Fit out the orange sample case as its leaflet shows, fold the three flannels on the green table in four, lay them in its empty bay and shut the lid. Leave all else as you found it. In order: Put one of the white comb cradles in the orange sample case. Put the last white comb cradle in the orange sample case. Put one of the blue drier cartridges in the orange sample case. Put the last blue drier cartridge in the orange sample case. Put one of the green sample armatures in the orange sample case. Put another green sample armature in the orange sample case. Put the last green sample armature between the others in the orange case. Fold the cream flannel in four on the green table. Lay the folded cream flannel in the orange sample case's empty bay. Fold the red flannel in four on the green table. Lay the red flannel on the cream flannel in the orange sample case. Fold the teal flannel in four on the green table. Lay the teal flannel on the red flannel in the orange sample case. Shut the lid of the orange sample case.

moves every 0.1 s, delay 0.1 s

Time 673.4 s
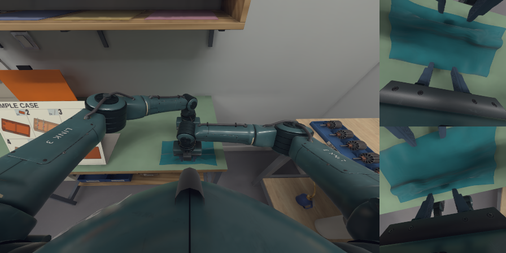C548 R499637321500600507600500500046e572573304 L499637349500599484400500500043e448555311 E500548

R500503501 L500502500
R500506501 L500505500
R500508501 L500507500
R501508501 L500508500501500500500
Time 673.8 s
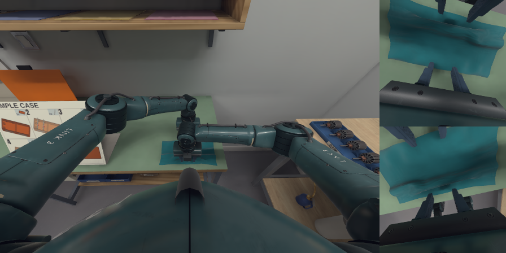C548 R499639321500600507600500500046e572573303 L499638349500599484400500500043e448556311 E500548

R501508501 L501507500
R500508500 L501507500
R500507500 L500507501
R500507501 L500507500
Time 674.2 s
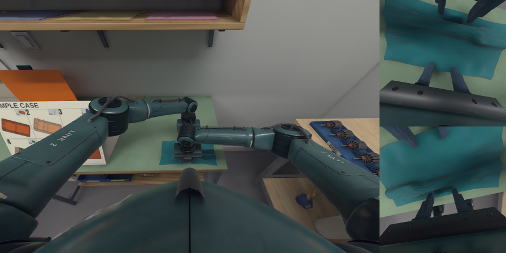C548 R499642321500600507600500500046e571574303 L499641349500599485400500500043e449557310 E500548

R501508501 L500507500501500500500
R500508500 L500507500
hold
R500502500
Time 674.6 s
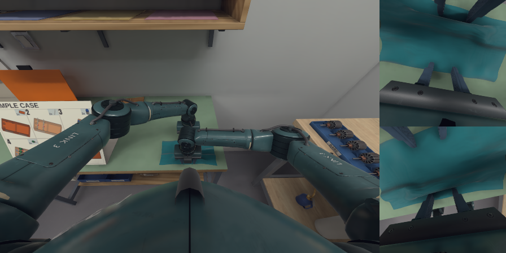C548 R499644322500600507600500500046e571576302 L499644350500599486400500500043e450559310 E500548

hold
hold
R500502500499500500490 L500501500500499500490
R500502500499500500490 L500501500500499500490
R500502500500500500490 L500501501500500500490
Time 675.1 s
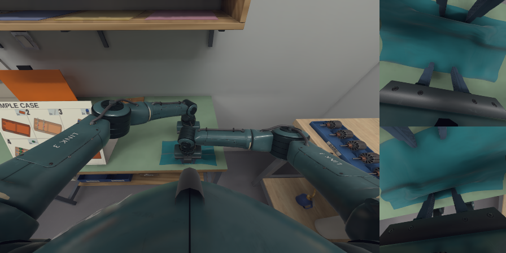C548 R499644322500600506600500500036e571576302 L499644349500599486400500499033e449559310 E500548

L499501501500500500495
R501502500500500500496
hold
hold
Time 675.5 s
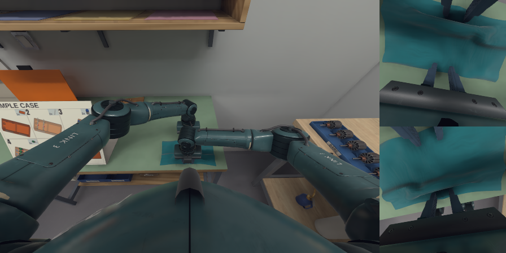C548 R499644322500600506600500501030e571576302 L499644350501599486400501499028e449559310 E500548

hold
R500502500500500500490 L499501500500500501490
R500502500500500500490 L499501500500500501490
R500502500500500500492 L499501500500500500493
hold
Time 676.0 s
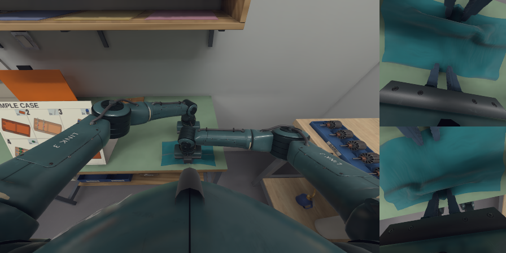C548 R499644322500600506600500501017e571576302 L499644350500599486400500499019e449559310 E500548

R500502500500500500497
hold
R500502500500500500494 L500501500500500501493
R500502500500500500494 L500501500500500501493
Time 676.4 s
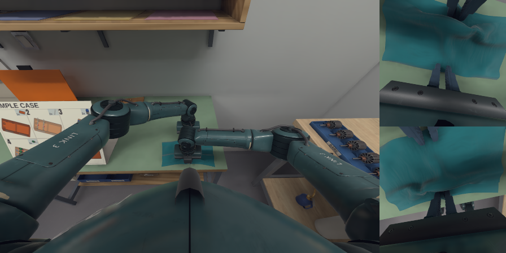C548 R499644322500600506600500501008e571576302 L499644350501599486400500499009e449559310 E500548

hold
L499501500500500500495
hold
hold
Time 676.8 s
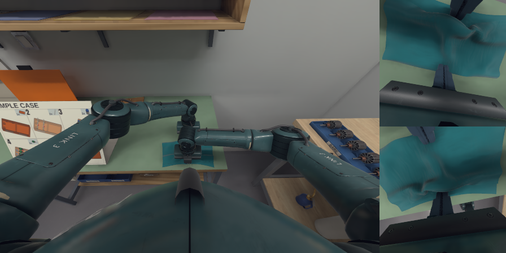C548 R499644322500600506600500501003e571576302 L499644350500599487400500499000e449559310 E500548

hold
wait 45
R501496500 L500495500
R501490500501500500500 L500490500
R500486500502500500495 L500486501
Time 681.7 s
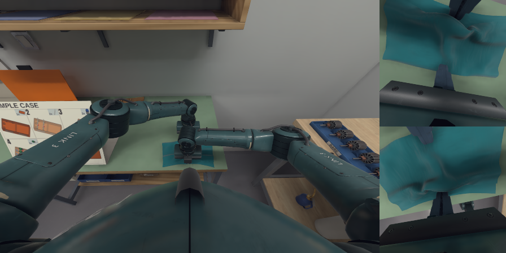C548 R499643322500600506600500501003e571576302 L499642349500599487400500499000e449559310 E500548

R500486500 L501486500
R500486500501500500500e502491504 L501486500
R500486500501500500500 L500486500
R500486500502500500500 L500486501
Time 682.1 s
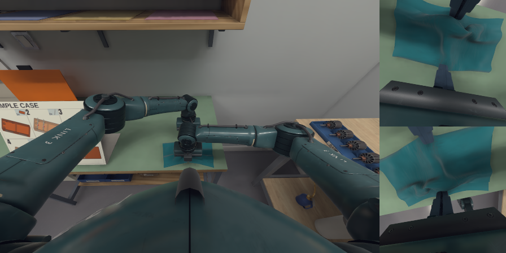C548 R499637322500600509600500501002e573572304 L499636349500599487400500499000e446555311 E500548

R500487499 L500487500
R500492500501500500500 L500492500
hold
hold
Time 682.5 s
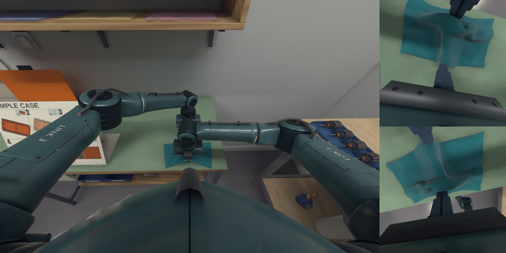C548 R499633321500599510600500501002e573571304 L499632350500599486400500499000e445553311 E500548

R500500500
hold
hold
L501501499
Le502497501
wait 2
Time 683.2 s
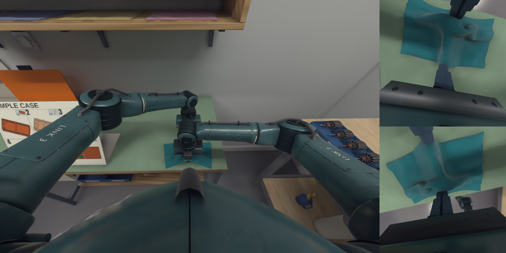C548 R499633321500599510600500501002e573571304 L499633349500599486400500499000e446552312 E500548

hold
R500499500505500500500 L499495499498500500520
R500499500510500500500 L499491498497500500540
R500499500512500500500 L499488497496500500500
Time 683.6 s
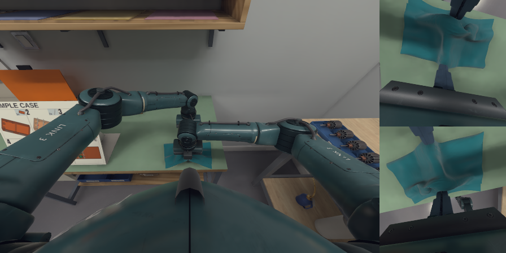C548 R499633321500599515600500501002e573571304 L499631349500599485400500499004e446551312 E500548

R500499500512500500500 L499489495496500500538
R500499500511500500500 L499492493497500500500
R501500500510500500500 L499495489497500500527
R501500500510500500500 L499497487497500500500
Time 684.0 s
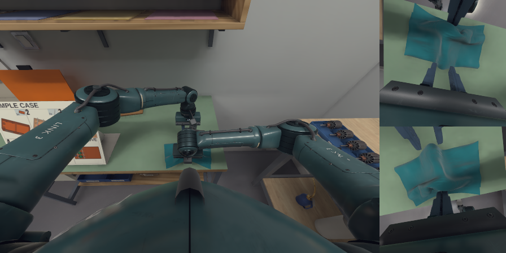C548 R499632321500595531600500501002e574572304 L499627346500598480400500499040e444550312 E500548

R500500500510500500500 L499497487497500500516
R500499500510500500500e498499501 L500497487497500500500
R500499500509500500500 L500498488497500500500
L500499492
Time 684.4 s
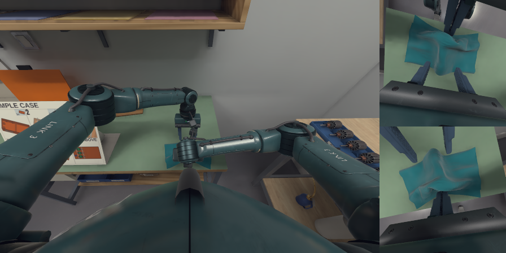C548 R500632321500590544600500501002e573572304 L498626341500597476400500499060e441549312 E500548

hold
L500500499499500500500
L500500500
hold
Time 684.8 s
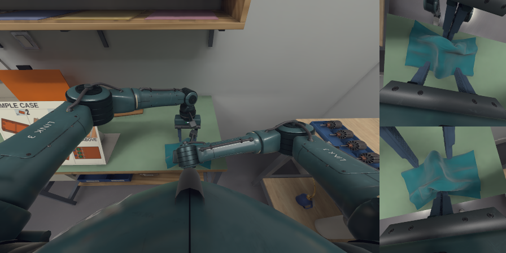C548 R499632322500588547600500501002e573572304 L498626339500597474400500499060e441549312 E500548

hold
L500505499
L501511498
L501514497
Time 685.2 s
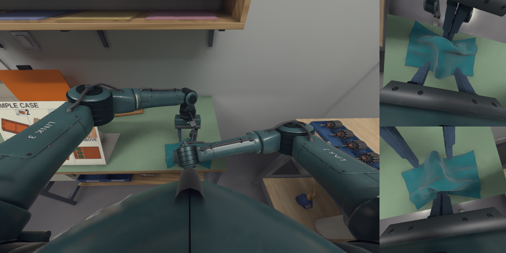C548 R499632322500588547600500501002e573572304 L498627339500597474400500499060e441550312 E500548

L501514497e503504499
L500513497
L500513498
L500513497
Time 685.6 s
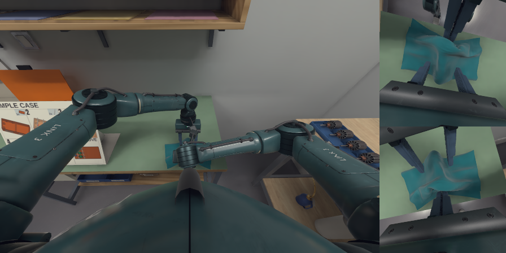C548 R499632322500588547600500501002e573572304 L499632338500597474400500499060e442552311 E500548

L501513497
L501513497
L500513498
L500508498
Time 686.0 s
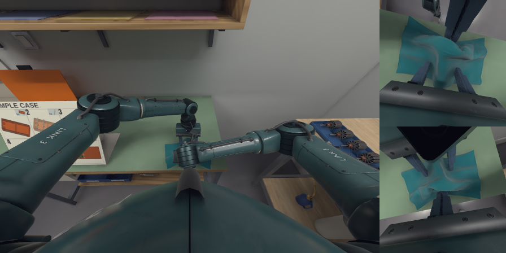C548 R499632322500588547600500501002e573572304 L499638337500597474400500499060e443556311 E500548

L500503499500500500497
hold
hold
hold
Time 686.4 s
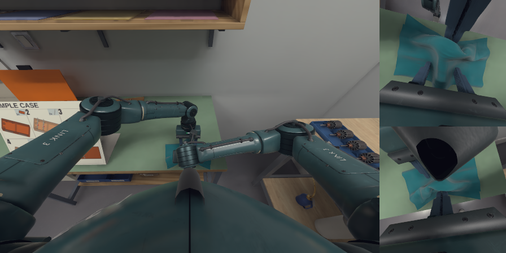C548 R499632322500588547600500501002e573572304 L499640337500597474400500499057e444557310 E500548

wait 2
L500500500501500500490
L500500501501500500490
L500500501500500500490
L500499500500500500490
L501499499500500500490
